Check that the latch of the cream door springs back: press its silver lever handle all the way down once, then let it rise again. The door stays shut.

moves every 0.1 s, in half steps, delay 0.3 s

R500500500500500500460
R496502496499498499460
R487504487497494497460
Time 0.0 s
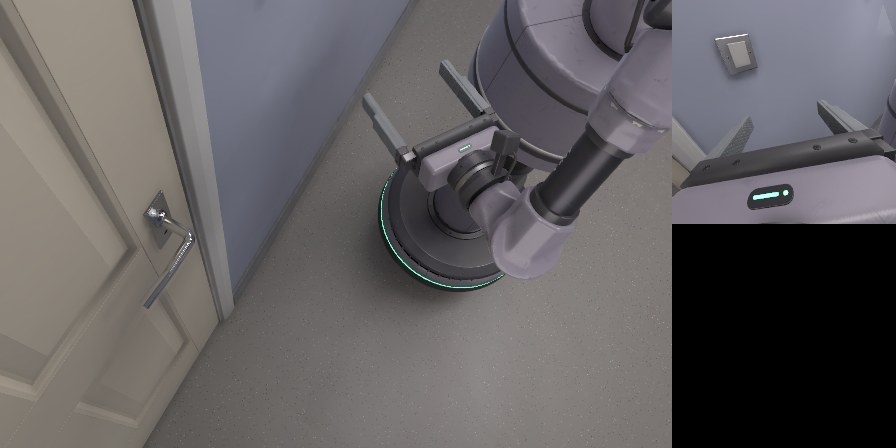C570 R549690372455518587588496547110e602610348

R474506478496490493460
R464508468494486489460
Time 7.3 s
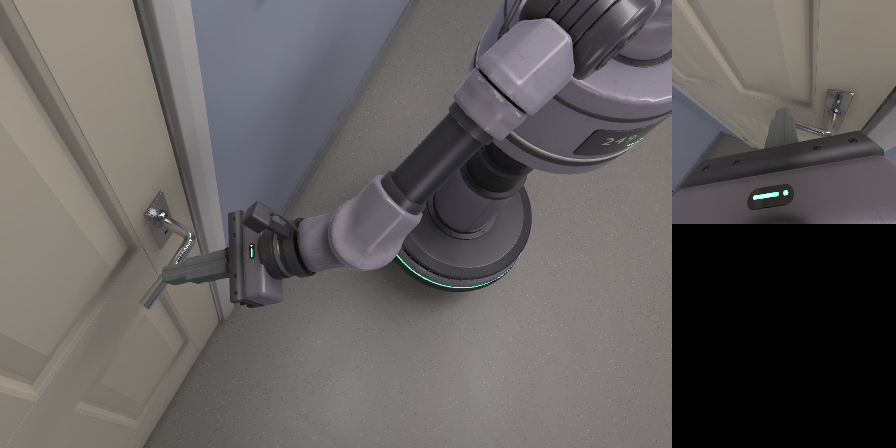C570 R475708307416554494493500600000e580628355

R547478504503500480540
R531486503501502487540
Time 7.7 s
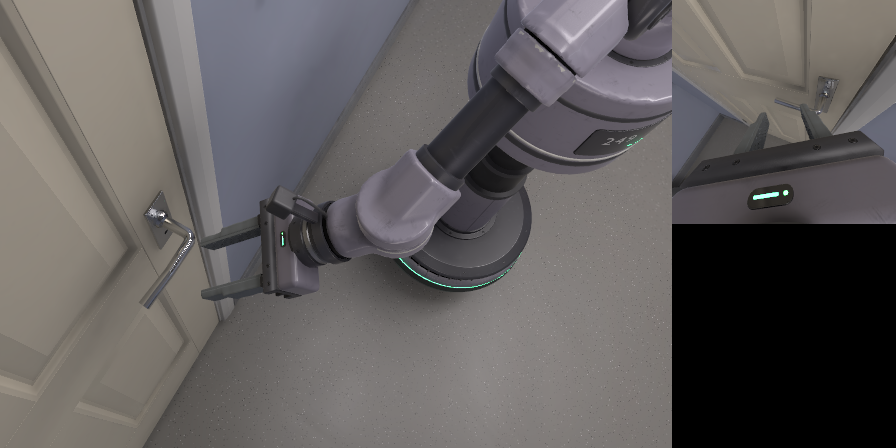C570 R488702308426567494492500600065e586614358

hold
R500500500
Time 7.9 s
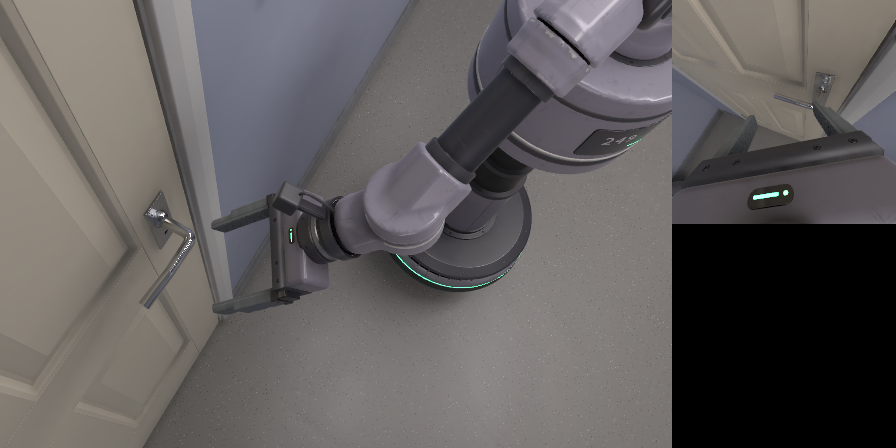C570 R490700308429570495493500600105e588611359

hold
hold
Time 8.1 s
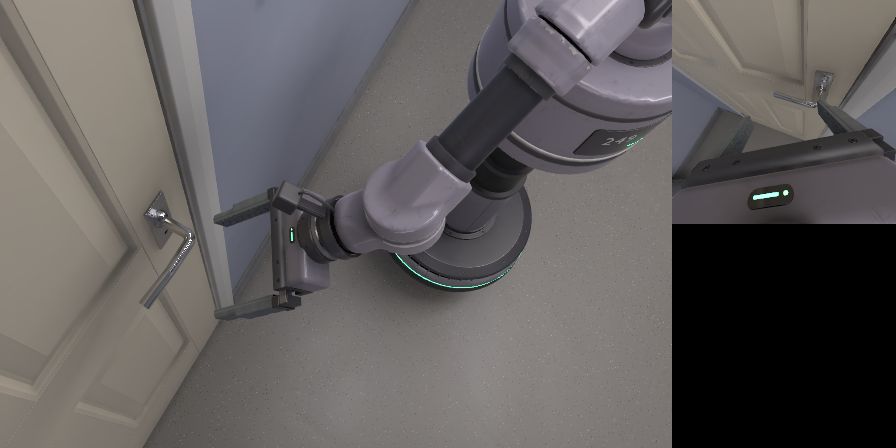C570 R491700308429571495493500600110e588611359

hold
hold
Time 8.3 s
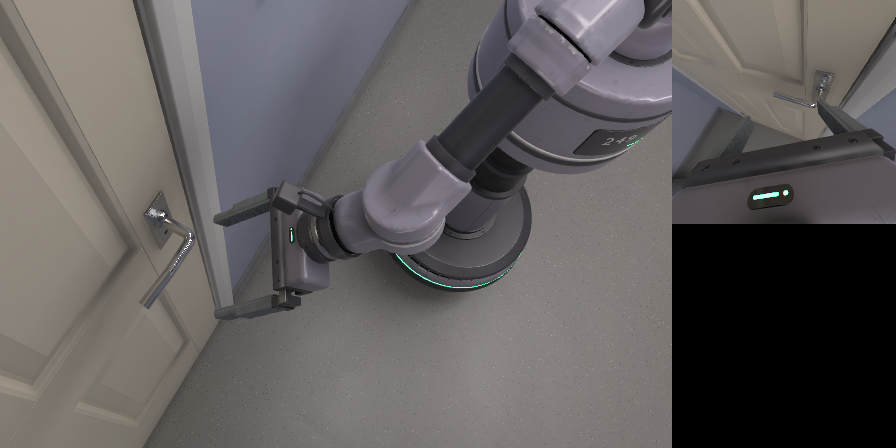C570 R491700308429571495493500600110e588611359

hold
hold
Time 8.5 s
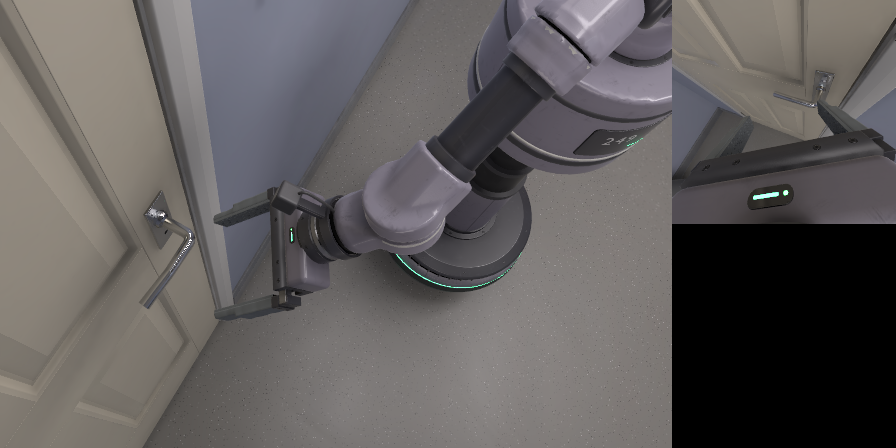C570 R491700308430571495493500600110e588611359

hold
hold
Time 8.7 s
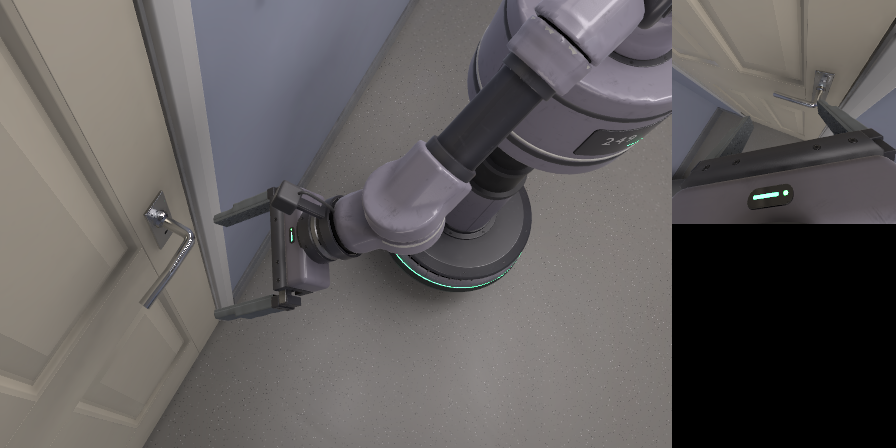C570 R491700308430571495493500600110e588611359

hold
hold
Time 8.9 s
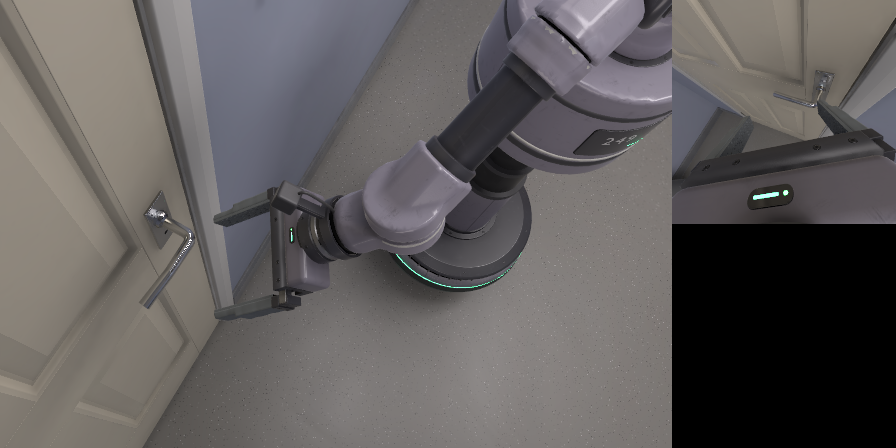C570 R491700308430571495493500600110e588611359

done
